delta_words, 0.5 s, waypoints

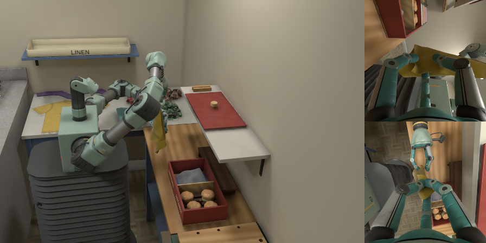R -78 770 1615, 7 94 33, 91 8 -42, 0, tips 0 -6 147, 5 2 148, -4 8 149. L -67 961 1651, 16 14 -98, 51 -86 -4, 34, tips 0 26 147, 22 -12 147, -22 -12 146. Base. Camera 1156, 2 49 87, 100 -4 0

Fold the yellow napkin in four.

R right 0 open 34t500524484i469483474m529478474 L right 2 near 2 tipaway 0 open 1t500500500i500500500m500500500 B500500500
